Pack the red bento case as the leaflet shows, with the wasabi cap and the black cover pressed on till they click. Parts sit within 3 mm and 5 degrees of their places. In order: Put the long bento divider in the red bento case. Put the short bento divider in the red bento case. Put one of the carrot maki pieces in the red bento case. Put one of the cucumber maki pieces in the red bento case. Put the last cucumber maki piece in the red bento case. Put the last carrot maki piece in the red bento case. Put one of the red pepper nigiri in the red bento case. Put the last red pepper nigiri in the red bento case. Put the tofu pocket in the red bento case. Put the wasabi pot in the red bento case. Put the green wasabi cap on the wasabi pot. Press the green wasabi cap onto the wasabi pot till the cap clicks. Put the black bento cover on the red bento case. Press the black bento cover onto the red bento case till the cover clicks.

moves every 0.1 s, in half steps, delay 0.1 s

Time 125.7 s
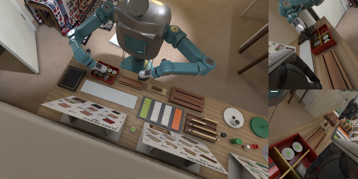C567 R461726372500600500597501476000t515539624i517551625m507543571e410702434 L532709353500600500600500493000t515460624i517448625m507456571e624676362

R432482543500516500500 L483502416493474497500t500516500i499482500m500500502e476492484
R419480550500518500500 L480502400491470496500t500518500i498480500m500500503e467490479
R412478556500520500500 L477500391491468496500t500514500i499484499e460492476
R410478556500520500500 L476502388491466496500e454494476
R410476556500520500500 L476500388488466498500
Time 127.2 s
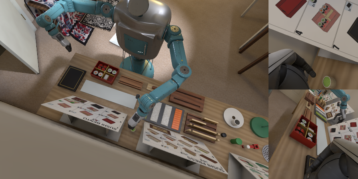C567 R398709411500600499574499433000t515539624i517551625m507543571e397679491 L518723279516597485571499570023t515480624i515426625m507456574e584677348

hold
R500500500 L500502500
hold
hold
hold
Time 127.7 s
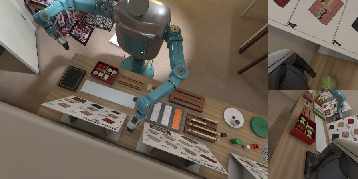C567 R395709413500600500572500431000t515539624i517551625m507543571e397678492 L518727277518597483568500573023t515480624i515426625m507456574e582679348

L494516493
L490530488
L489534489
L492528493
L497526497
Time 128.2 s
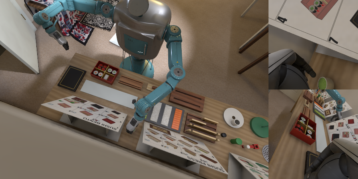C567 R395709413500600500572500431000t515539624i517551625m507543571e397678492 L516732275518597484568500573023t515480624i515426625m507456574e578681348

L497522497
hold
L500504500
hold
hold
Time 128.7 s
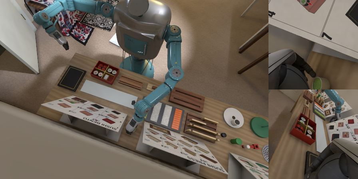C567 R395709413500600500572500431000t515539624i517551625m507543571e397678492 L516736274518597483568500573023t515480624i515426625m507456574e577683349

Lt500497500i500502500
Lt500494500i500504500
hold
Lt500495500i500504500
Lt500496500i500504500
Lt500496500i500504500
Lt500499500i500501500
Lm500500499
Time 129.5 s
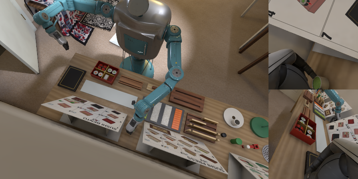C567 R395709413500600500572500431000t515539624i517551625m507543571e397678492 L516736274518597483568500573015t515473625i515431625m507456574e577683349

Lm500500498
Lt500497499i500503499
L500498500m500500498
L500486500i500503500
L501470503
L506454517
L512446537502498501500t500498500e546468498
L517452562e566468502
